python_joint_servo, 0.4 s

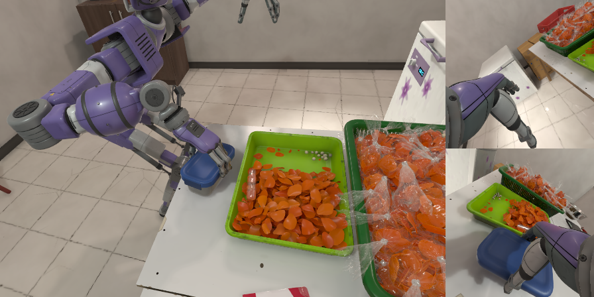R joints -35 71 76 133 65 -68 43, 405 -414 821, -1 2 -100, 97 -25 -2, 96, tips 15 -8 124, 21 104 125, 3 101 125, -13 101 122. L joints 151 36 -75 116 84 -101 78, 482 68 1032, 0 0 -100, -100 0 0, 96, tips 15 12 123, 21 -106 124, 4 -106 125, -13 -107 122. Torso joints 247. Camera 592 -887 1322, -22 71 -67, 97 21 -9
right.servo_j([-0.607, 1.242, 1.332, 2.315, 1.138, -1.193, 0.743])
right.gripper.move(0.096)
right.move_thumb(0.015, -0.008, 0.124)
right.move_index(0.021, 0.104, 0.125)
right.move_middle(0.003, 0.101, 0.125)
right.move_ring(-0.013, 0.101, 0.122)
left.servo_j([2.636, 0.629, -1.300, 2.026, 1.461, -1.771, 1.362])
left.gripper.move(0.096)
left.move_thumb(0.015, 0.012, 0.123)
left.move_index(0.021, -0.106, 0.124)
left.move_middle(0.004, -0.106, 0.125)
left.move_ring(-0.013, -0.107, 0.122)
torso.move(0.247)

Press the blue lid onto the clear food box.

right.servo_j([-0.616, 1.239, 1.297, 2.314, 1.104, -1.160, 0.755])
right.gripper.move(0.081)
right.move_thumb(0.015, 0.023, 0.127)
right.move_index(0.021, 0.088, 0.129)
right.move_middle(0.004, 0.090, 0.125)
right.move_ring(-0.012, 0.096, 0.122)
